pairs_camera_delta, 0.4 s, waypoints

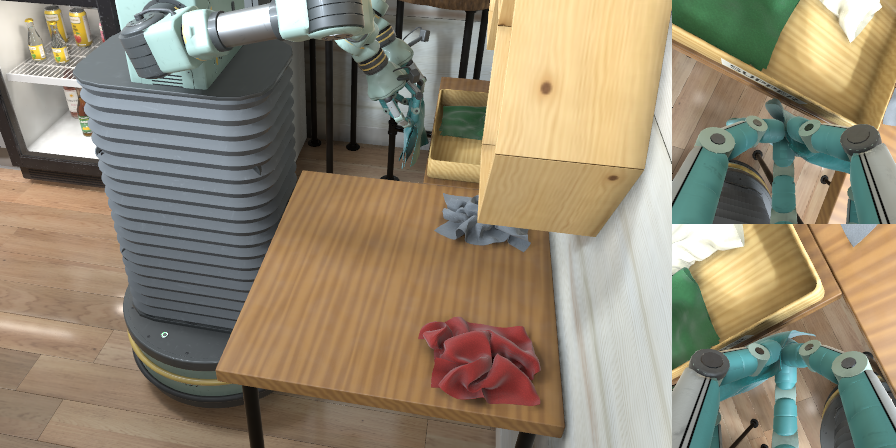R 166 -232 1484, 53 69 49, -81 58 4, 0, tips 0 -11 146, 5 3 143, -6 5 144. L 188 -298 1568, 50 77 39, 61 0 -79, 2, tips 0 11 144, 6 -4 144, -7 -5 144. Base. Camera 846, 0 -79 -62

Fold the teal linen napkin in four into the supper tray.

R: position x=+35 y=+11 z=+4 rotation rx=-0.4 ry=+1.3 rz=-1.7 grip=-1 thumb thumb_x=+0 thumb_y=+11 thumb_z=-6 index index_x=-10 index_y=-6 index_z=-7 middle middle_x=+12 middle_y=-8 middle_z=-8 | L: position x=+35 y=+10 z=+5 rotation rx=-0.7 ry=+1.2 rz=-1.5 grip=-2 thumb thumb_x=+0 thumb_y=-8 thumb_z=-4 index index_x=-10 index_y=+6 index_z=-7 middle middle_x=+10 middle_y=+7 middle_z=-7 | base forward=+0 left=+0 turn_left=+0.0
